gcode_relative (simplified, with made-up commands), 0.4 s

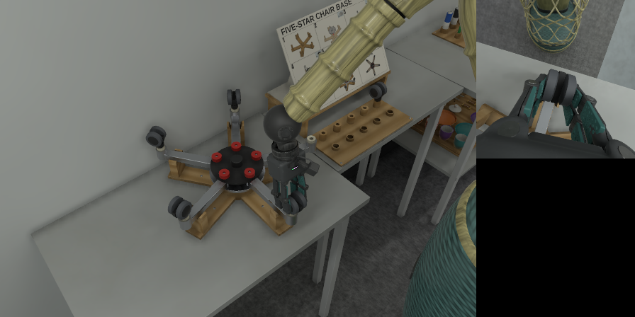R 530 -24 146, -17 6 -98, 30 95 0, 41. Camera 192 629 1033, 43 -56 -71, -82 -57 -4

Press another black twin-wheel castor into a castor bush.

G91 G1 X-0.1 Y-0.3 Z2.1 A-0.2 B0.1 C0.0 S51.1
